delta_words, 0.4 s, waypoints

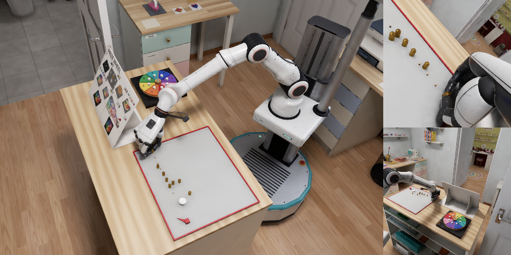R -128 1260 935, -5 100 -5, -65 -7 -76, 0, tips 25 50 153, 26 79 156, 9 62 101, -14 57 90, -30 56 81. Base. Camera 1267, 4 75 66, 100 -5 0

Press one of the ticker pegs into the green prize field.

R up 9 open 1t501511496i502489495m500500494r500501495l501501496 B500501500
